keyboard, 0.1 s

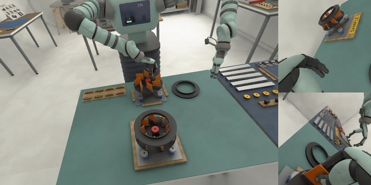R 28 514 743, 13 99 -4, 99 -13 -10, 0, tips 13 34 104, 20 45 105, 6 45 105. L 338 471 621, 0 100 0, 38 0 93, 46, tips 13 -10 104, 20 -68 105, 6 -69 105. Base. Camera 644, -7 67 74, 99 10 0

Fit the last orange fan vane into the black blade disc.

R> d3 r1 s1 j2
